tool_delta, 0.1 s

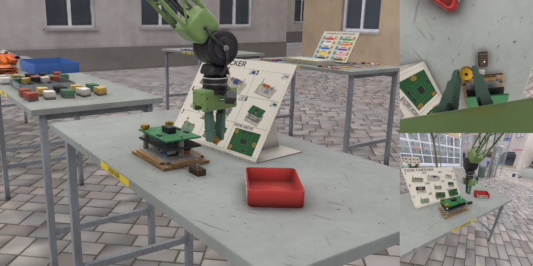R 40 313 1181, 1 100 0, -76 0 -65, 24. Base. Camera 1245, 0 24 97, 100 0 0

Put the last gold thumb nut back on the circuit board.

R463511476499499460488 B500500500
